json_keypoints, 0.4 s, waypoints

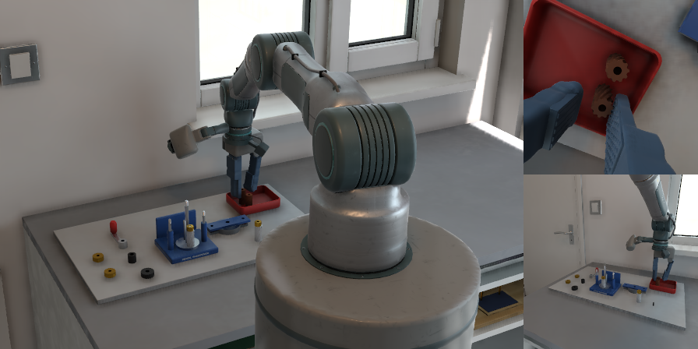R 755 -156 50, 0 1 -100, -15 99 1, 25. Base. Camera -915 680 977, 80 -43 -43, -47 -88 1
{"arm": {"points": [755.4, -156.9, 169.7, 758.3, -178.7, 49.6, 751.6, -133.7, 49.8]}, "base": [0.0, 0.0, 0.000]}

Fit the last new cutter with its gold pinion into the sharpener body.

{"arm": {"points": [753.0, -155.0, 201.5, 756.0, -176.9, 81.3, 749.3, -131.9, 81.6]}, "base": [0.2, 0.1, 0.000]}
